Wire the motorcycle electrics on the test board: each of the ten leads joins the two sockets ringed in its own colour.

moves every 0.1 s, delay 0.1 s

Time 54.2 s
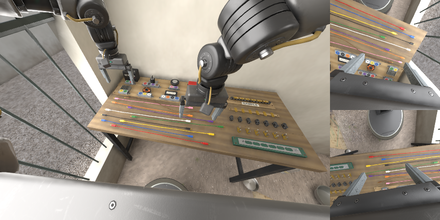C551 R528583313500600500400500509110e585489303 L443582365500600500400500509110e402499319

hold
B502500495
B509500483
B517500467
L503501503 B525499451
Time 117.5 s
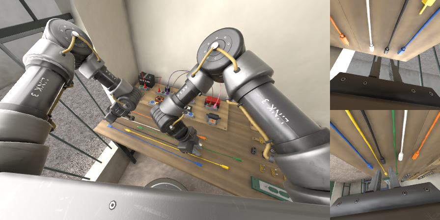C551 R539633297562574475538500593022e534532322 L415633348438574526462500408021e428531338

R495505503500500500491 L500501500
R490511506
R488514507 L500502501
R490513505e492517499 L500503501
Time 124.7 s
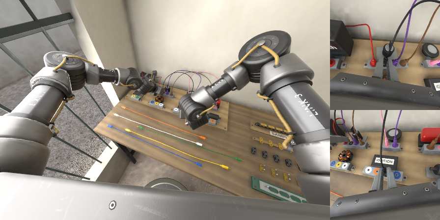C551 R530629357501567574600500499012e564535327 L494628404542566562583500444011e414551337

R500506499 L500506500
hold
R500504500 L500504500
hold
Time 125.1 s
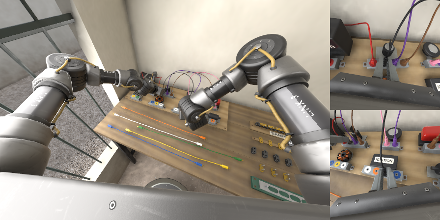C551 R530630358501566575600500499012e564537328 L494629404542566562583500444011e414552338

hold
hold
R500505500 L500506500
R500508500 L500510500
R500511500 L500513500
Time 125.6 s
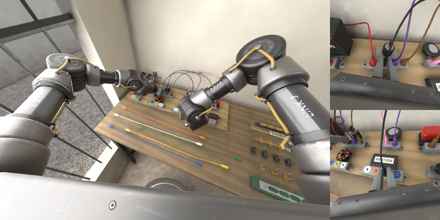C551 R530630358501566575600500499012e564538328 L494630404542565563583500444011e414553338

R500513500 L500514500
R500514500 L500515500498501501500
R500513500 L500516500
R500512500
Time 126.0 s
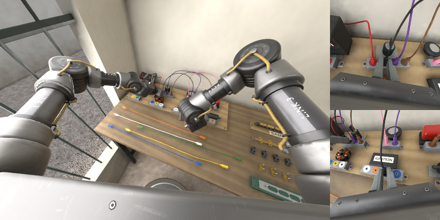C551 R530632359501565576600500499012e564540329 L494631405543564564583501444011e414555339

hold
hold
R500505500 L500506500
R500500500 L500500500
R500498500 L500498500
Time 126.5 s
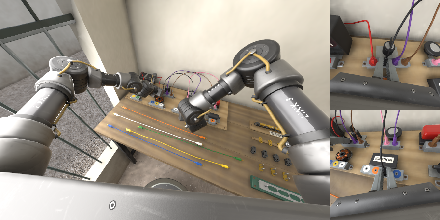C551 R530631358501565576600500499012e564539328 L494631404543565563583500444011e414554338

hold
hold
R500498499500500500510 L500498500500500500510
hold
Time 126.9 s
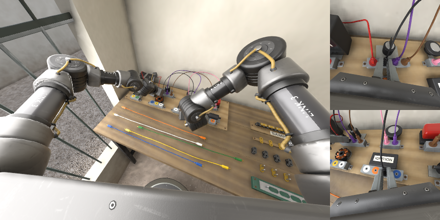C551 R530631357501567574600500499012e565538327 L494631403542566562582500443011e414553337

hold
R500499499
R500499499 L499500498
R499494494 L497495494
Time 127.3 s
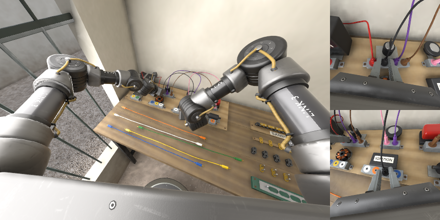C551 R530631357501567574600500499022e565538328 L494630404542566562582500443021e414553338

R497487488498499499500 L495487488500501502500
R492476481495496496500e489470495 L495475480498504506500e495469500
R488467479490493493500 L498467474496508512500
R484462481485490489500 L504463471494512518500
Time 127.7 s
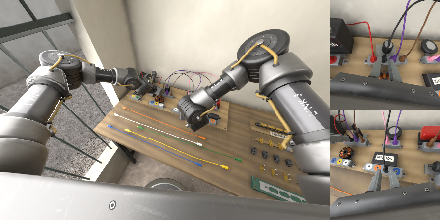C551 R528624352500570571600497503022e562527325 L493624398541569559580503440021e413542337

R484464484481487487500 L507465470493514522500
R491472481479486486500 L502472469492515525500
R501480474479485487500 L492481466492515525500
R510487468478485486500 L483488462492516526500
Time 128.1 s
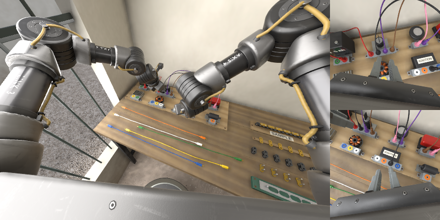C551 R523611345504586552596483522022e566513321 L493611386528584546564519426021e422523335

R517492464478485486500 L477492460492516526500
R522496460478486486500e508486493 L474496459491516526500
R526499458479486486500 L471499458491515525500
R529501456479486485500 L468501457491516526500e523477491
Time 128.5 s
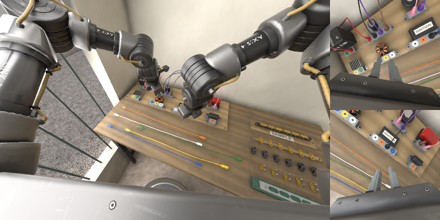C551 R531608328515596523583475550022e570507318 L483608368503595531534528410021e430512332

R531503455479486485500 L466502456492516526500e525480491
R533505453478486485500e493491495 L465504456492516526500e526485492
R535507452478486486500e489493497 L464507456492516525500e527492494
R535510452479486486500 L462510456491516525500
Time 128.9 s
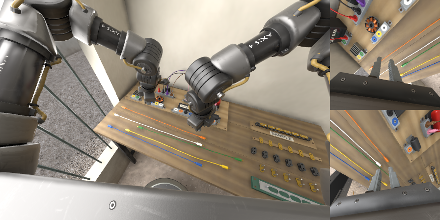C551 R542609312529596503568477569022e568504317 L471609353479595524508527404021e439506329

R536514453479486485500 L462514457491515526500
R537522454479486485500 L461521461492515526500
R537528456479486486500 L462527465492515525500
R533532462482488488500 L465532473493513521500
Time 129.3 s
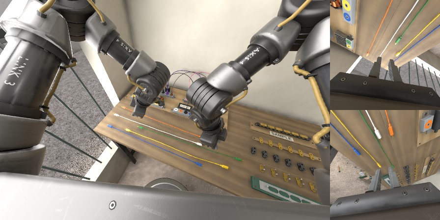C551 R559617291551584482547490588022e562515322 L454617336450584522477512403021e453512330

R527533471486491490500 L471534481494510516500
R520531481491494494500e488545510 L479532489496507511500
R513525489494496496500e491533506 L486525495498504507500
R508518494 L492518499499502504500
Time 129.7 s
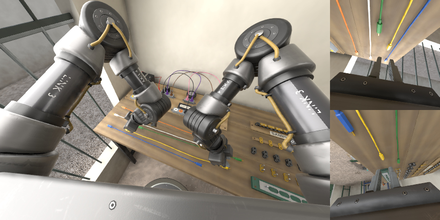C551 R567628283561576476538499593022e557533327 L445629330439576523466502406021e461527332

R504511497499499499500 L496511500
R502506499 L498506500
L499502500500501500500
hold
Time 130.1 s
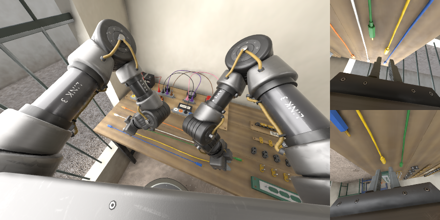C551 R569633281562574476536500593022e556537327 L443633331438574524465500406021e461530333

hold
hold
R500505500500499500500 L501505501
R500511500 L501511502500501500500
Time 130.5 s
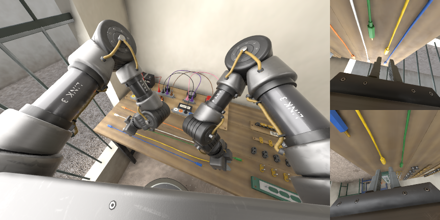C551 R569633282562574476536500593022e556538327 L443633331438574524464500407021e462531333

R500515500500499500500 L501515502e506513500
R500514501 L501514501
R500512500 L501512500
R500508499 L500509500
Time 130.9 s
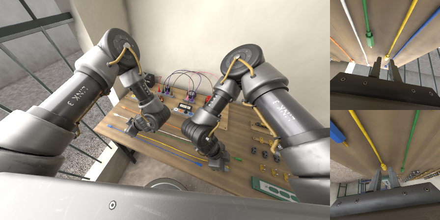C551 R569638282563574477535500594022e555543328 L444639331438574525463500407021e463536333

R499506500 L499505500
L499503499
R500502500
hold
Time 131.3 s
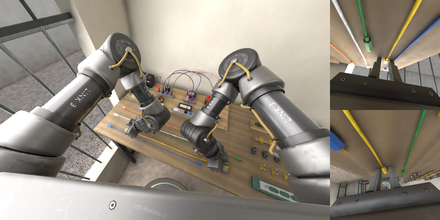C551 R569640282563574477535500594022e555545328 L444640331438574525463500407021e464537334

R500501500500500500479 L500501499500500500479
hold
hold
hold
R501501500
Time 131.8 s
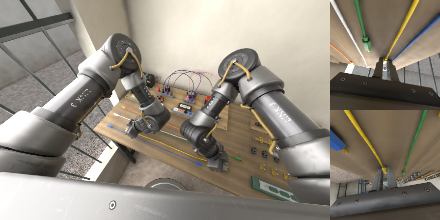C551 R569640282563574477535500594012e555545328 L444640331438574525463500407011e464537334

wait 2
R500491501 L501491501
R499480501 L502481500500499500500
R498469502500503500500 L503469500500493500500
R497465501500506500500 L504464499500485499500
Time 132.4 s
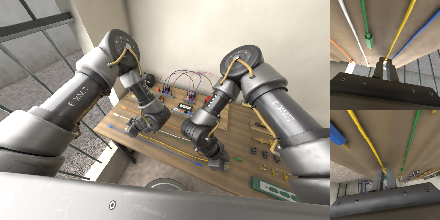C551 R568635282562574477535500594012e556538327 L444635331438574524464500407011e462531333

R497466504500510502500 L505465502500477498500e484464496
R499471506501512503500 L505471505499472497500e486465494
R501476508502514503500 L505477508499469496500e485472495
R502480508502514504500 L505480508500469495500
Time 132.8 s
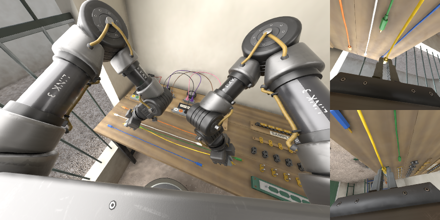C551 R568622284557576469548500588012e567523325 L446623332435576503496500400011e456517331

R501482509502514505500 L504482508501469495500
R501483510503513505500 L503482509502469494500
R499482512504513505500e530475484 L504482511503469494500
R497483514505513505500 L504483512503470493500
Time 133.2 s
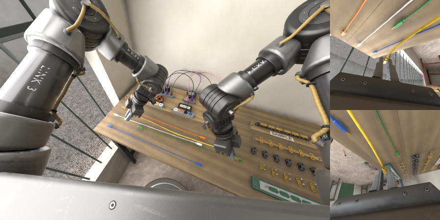C551 R568615288545581463564500577012e582513319 L448615336446581478539501408011e445513332

R494483516506513505500 L504484512504470493500
R492483518507513506500 L504484513506470493500
R489482521507513506500 L505483514507470493500
R487483523508513506500 L506483514508470494500
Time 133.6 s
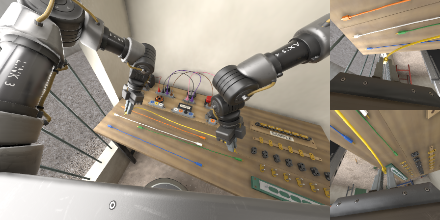C551 R565607296530588463578500562012e592505312 L450607341470588464576500435011e431511331

R485484524509513506500 L506483515509471494500
R482484525510513506500 L505484515510471495500
R479485526510513506500 L504485515511471496500
R476487527511513506500 L503487515512471497500
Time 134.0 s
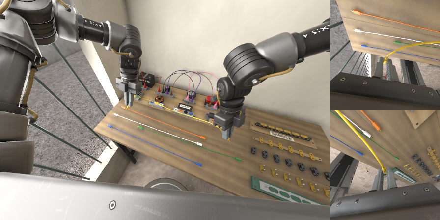C551 R559601304518594470587500549012e597501308 L452601347488594467594500466011e417510329

R473489530511513506500 L502489516513471497500
R469491532512512505500e492494500 L501491518514471499500e473497492
R464494537514511505500e484495504 L499494522515472500500e481497493
R459496542517511505500e478497507 L497496525517475502500
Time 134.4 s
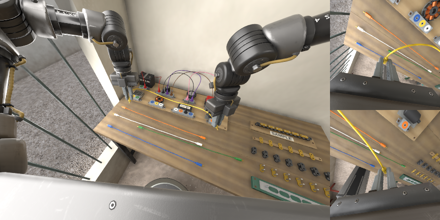C551 R547597317506598483594500534012e594499308 L453597354501599483600500506011e406509326

R453498547519509506500e472500510 L494498529519480504500
R448498551521507506500e465501512 L493498533521485505500
R446499554522504506500e460503513 L492499535521491506500
R446499554522501505500 L491499535521496507500
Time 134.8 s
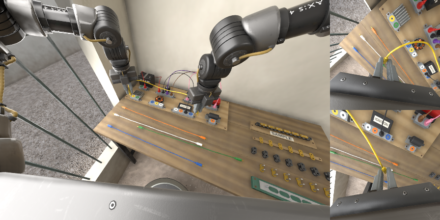C551 R529596336498600508598500522012e580499312 L450596366497600509595500532011e405508326

R446500554522500505500 L491499535521499508500
R446501553522500505500 L491499534521500508500
R445504552523500505500 L490503533522501508500e505509506
R445509550524500505500 L489509533522501508500
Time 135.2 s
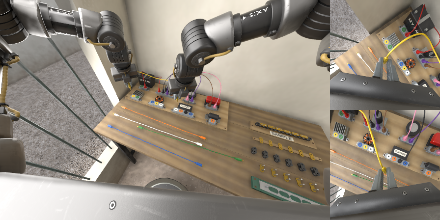C551 R507596357492593536598500521012e562504317 L447596380487592536594500534011e408509327

R449522546524500505500e453531511 L487522531522500508500
R455534541523499505500e457542513 L486534529521500508500
R469543530520499504500e474555516 L488544521518500507500e507542517
R482545518516499504500e491563518 L491545514515501505500e503548516
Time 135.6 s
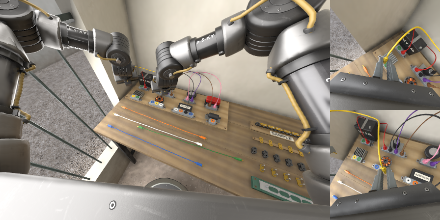C551 R487608376486575565598500521012e547520322 L441608393477574563594500534011e411520332

R493542507511500502500e500555514 L496542506510501504500e499548511
R499533502507500501500e503541508 L498532501506500502500
R500521499e505527504 L500521499
R501513498e506519503 L500513498
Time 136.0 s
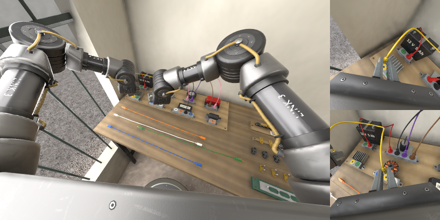C551 R485621378484567572598500521012e547537326 L440621394475567570594500534011e412535335

R501507499 L501507499
hold
R500501500 L500501500
hold
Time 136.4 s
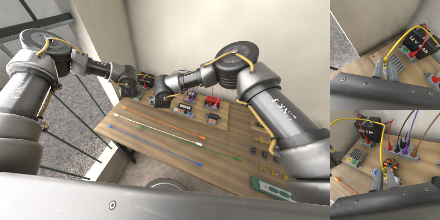C551 R485623378484567573598500522012e548540327 L440624394475567570594500534011e412536336

hold
R497504497 L504503500
R495508495 L507506500
R495510496 L506509500
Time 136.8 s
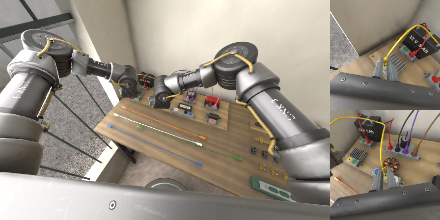C551 R484625377484567572598500522012e546541327 L441625394475567570594500534011e413537337

R498509499 L502508500
R499508500 L500508500
R500507500 L500507499e497509500
R500506499 L500506499e494513500
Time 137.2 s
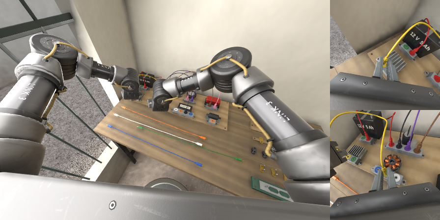C551 R483628377484567572598500522012e546544327 L442628394475567570594500534011e414540337

R501506499 L500506500e495512500
R500505500 Le496509500
hold
hold
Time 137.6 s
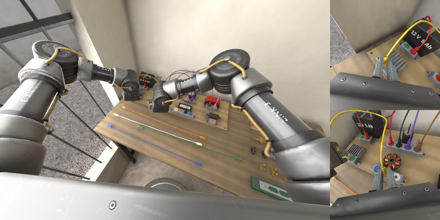C551 R483629377484566573598500521012e545545327 L442629395475566571594500534011e412543337

hold
R500505500 L500505500
R500508500e504511501 L500508500
R500511500e506516501 L499511500
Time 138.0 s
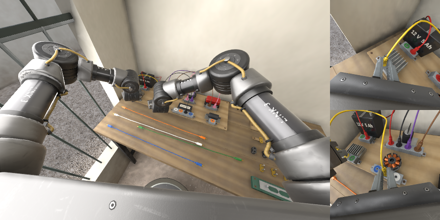C551 R483630377484566573598500521012e546546327 L442629395475566571594500534011e412544338

R500513500e505515502 L499513500
R500514500e503512500 L499514500
R500512500e501507501 L499514501
hold
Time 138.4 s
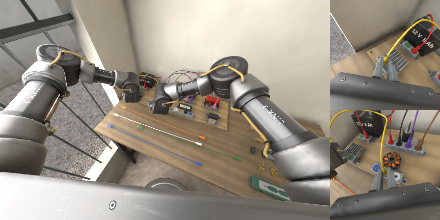C551 R483632378484565574598500521012e547550328 L442631395475565572594499534011e412546338

hold
R500505500 L500505500
R500500500 L500500500
R500499500 L499498500
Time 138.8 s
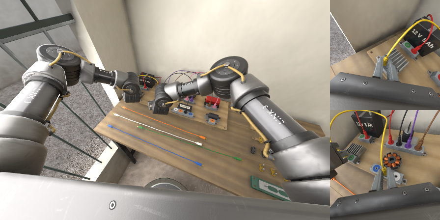C551 R483631377484566573598500522012e547549327 L442631394475566571594500534011e413545337

hold
L500498500
hold
hold
hold
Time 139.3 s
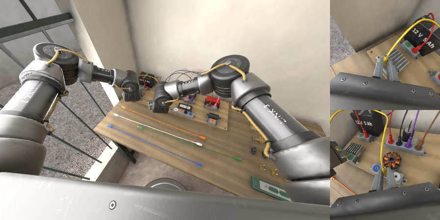C551 R483631376484567572598500522012e548549327 L442631394475567570594500534011e412544337

hold
R500498499
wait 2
R500498499500500500510 L500498500501500501510
hold
L500499499
hold
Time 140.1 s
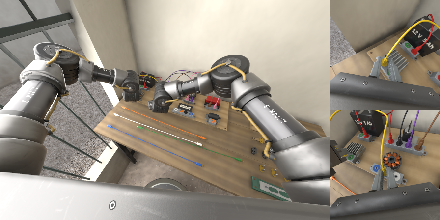C551 R483631377484567572598500522021e548549327 L442630394475567570594500534021e412544337

hold
hold
R502497497 L501497497
R504490490 L503490491500501500500
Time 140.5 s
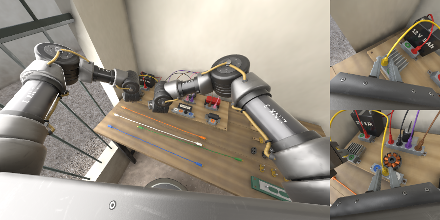C551 R484631376484567572598500522022e548548327 L442630394475567570594500534021e412544337

R508481482499499500500 L506481484499502501500
R513473474498498498500 L508473479497503502500e506475499
R522467468495497496500 L509466477495506505500e511460497
R530461464493496494500 L507462476493510508500e513447493
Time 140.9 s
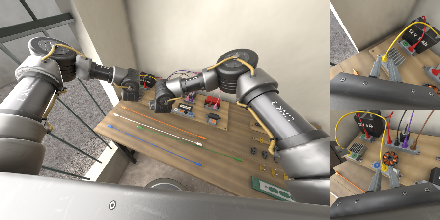C551 R487623369484569571597499523022e553540327 L444623388476568570595503530021e414535336

R535464461491495492500e523453494 L502465476489514512500e508447489
R535473458489494490500e517448490 L496473475486517515500e497458488
R533484457487493489500e514456489 L490484475485519516500e488473489
R530490457487493489500e513465490 L486491476484520516500
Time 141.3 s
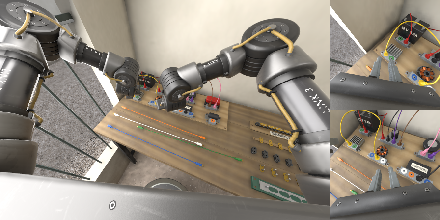C551 R500610353487579560595492531022e560521324 L444610378478574564597522509021e413518332

R528495457487493489500e509466488 L484495477484521517500
R528498458487493489500e506470488 L485497477484521517500
R527499458487493489500e507477491 L485498477484520517500
R526500458487493489500e507485494 L484500477484520516500
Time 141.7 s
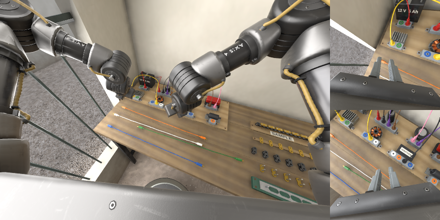C551 R512607336494589545589485542022e564510320 L438608369477581553587542474021e409512329

R525501459487493489500e505488495 L484501477484520516500
R524502459487493489500e504490496 L483503477484521516500
R523503459487492490500e502493496 L483503477485520517500
R524504459486492489500e500495498 L482504477484520517500
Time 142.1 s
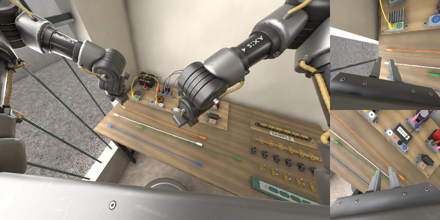C551 R522608320503595530582481554022e565506318 L432609359471586543564550442021e407510327

R523506460486492489500e496498499 L483505477484520517500
R522507461486492488500 L484507478484521516500e511496501
R519509464486492488500 L484509479484521516500e518493501
R518511466485492488500 L485510480485520516500
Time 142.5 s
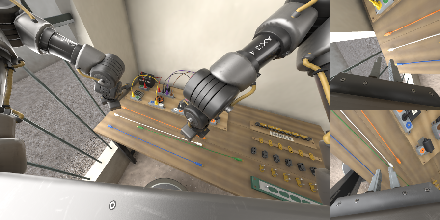C551 R530610305515598513572480566022e562506318 L425611350462586534532546417021e410508327

R517514467484491487500 L486512480485520517500
R516516470484490487500 L487516482485520517500
R513520473483490485500 L487520484484520517500
R510524476481489484500 L487524485484520517500
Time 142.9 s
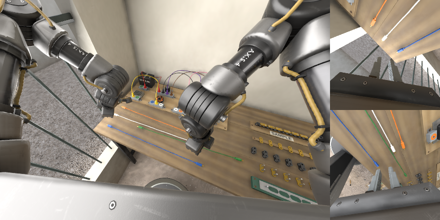C551 R537616292532595496560484579022e554514321 L419617343451582528498531405021e418514332

R506526481481489484500 L490526487485519515500e530526513
R503527486483490486500 L493526490487517513500e531527511
R501525491486491488500 L496523494490513510500
R499521496488493490500 L498520496493509508500
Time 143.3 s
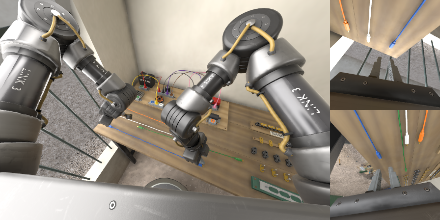C551 R539626285553582479545494589022e541530324 L416627338442577526469509405021e429524336

R497515499492495493500 L499514498496506505500
R497510500495497496500 L500510499497504503500
R499505500498498498500 L500505499
R500502500499499499500 L500502499499501501500
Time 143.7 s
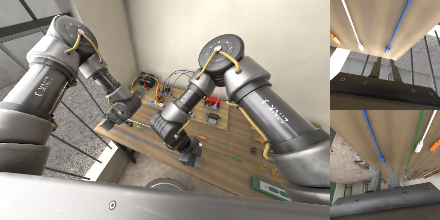C551 R539632285561575474539500592022e534536323 L415632337439575526461500408021e433530337

hold
hold
hold
hold
R501506499500501500500 L500505500
